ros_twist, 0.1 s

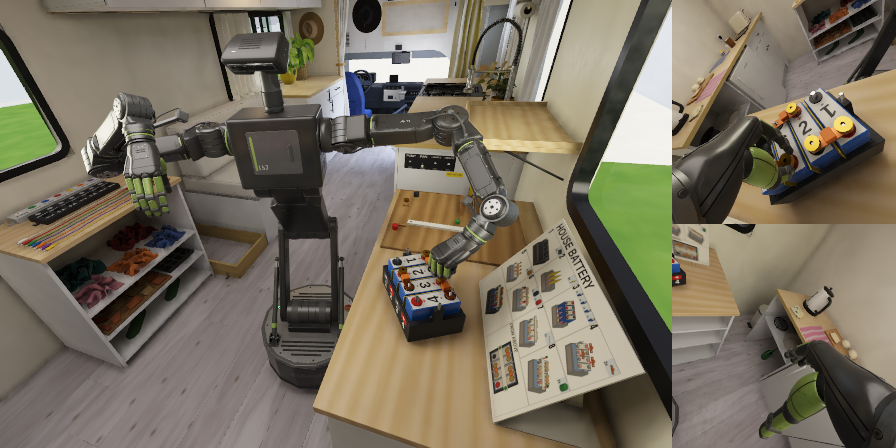R 380 -210 382, 0 -1 -100, 92 39 0, 96, tips 15 -12 123, 21 106 124, 4 106 125, -13 107 122, -28 104 102. L 386 486 135, -1 0 -100, -22 97 0, 4, tips 12 -33 125, 23 -60 125, 7 -44 69, -10 -40 62, -21 -40 56. Base. Camera 1005 281 726, -82 -9 -56, -7 100 -7

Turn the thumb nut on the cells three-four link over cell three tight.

right_twist: {linear: {x: -0.005, y: -0.001, z: 0.001}, angular: {x: 0.00, y: 0.00, z: 0.00}}
right_gripper: {position: 0.096}
right_thumb: {thumb_x: 0.000, thumb_y: 0.000, thumb_z: 0.000}
right_index: {index_x: 0.000, index_y: 0.000, index_z: 0.000}
right_middle: {middle_x: 0.000, middle_y: 0.000, middle_z: 0.000}
right_ring: {ring_x: 0.000, ring_y: 0.000, ring_z: 0.000}
right_little: {little_x: 0.000, little_y: 0.000, little_z: 0.000}
left_twist: {linear: {x: -0.003, y: -0.002, z: 0.002}, angular: {x: 0.00, y: 0.00, z: 0.00}}
left_gripper: {position: 0.000}
left_thumb: {thumb_x: -0.042, thumb_y: 0.072, thumb_z: 0.020}
left_index: {index_x: 0.034, index_y: -0.067, index_z: 0.027}
left_middle: {middle_x: 0.000, middle_y: 0.000, middle_z: 0.000}
left_ring: {ring_x: 0.000, ring_y: 0.000, ring_z: 0.000}
left_little: {little_x: 0.000, little_y: 0.000, little_z: 0.000}
cmd_vel: {linear: {x: -0.002, y: 0.001}, angular: {z: 0.01}}
